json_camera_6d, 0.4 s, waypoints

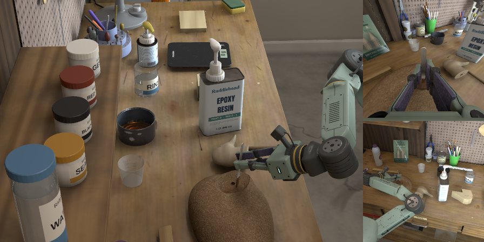R 147 99 1441, -76 9 65, 53 -49 69, 8. Base. Camera 1980, 0 -81 -59
{"arm": {"position": [0.147, 0.099, 1.441], "rotation": [-0.379, -0.867, -0.323, 0.535, -0.490, 0.688], "gripper": 0.008}, "base": [0.000, 0.000, 0.000]}

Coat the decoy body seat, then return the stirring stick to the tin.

{"arm": {"position": [0.147, 0.085, 1.461], "rotation": [-0.386, -0.863, -0.327, 0.538, -0.498, 0.680], "gripper": 0.000}, "base": [0.001, 0.000, 0.000]}
